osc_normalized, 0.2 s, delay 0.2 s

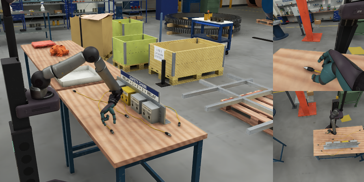R 419 -210 49, -3 -66 -75, -100 7 -2, 31, tips 15 15 125, 15 78 125, 7 43 75, -10 40 66, -21 39 60. Base. Camera -187 -1751 915, 43 83 -37, 89 -46 0

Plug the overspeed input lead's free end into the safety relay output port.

[-0.013, -0.093, -0.073, -0.011, -0.008, -0.027, 0.54, 0.000, 0.000, 0.000, 0.000, -0.006, 0.000, 0.000, 0.000, 0.000, 0.000, 0.000, 0.000, 0.000, 0.000, 0.000, 0.000, 0.000, 0.000]
